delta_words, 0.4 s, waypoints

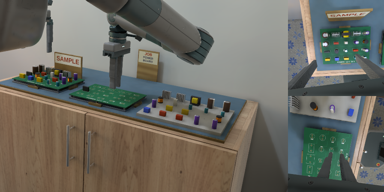R -84 355 1209, -1 100 0, -42 0 -91, 24. L -455 278 1424, 0 100 0, 94 0 -33, 128. Base. Camera 446, 2 31 95, 100 -8 0

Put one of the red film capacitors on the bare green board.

R right 147 down 4 near 95 tipaway 0 L right 1 tipaway 0 B500500500
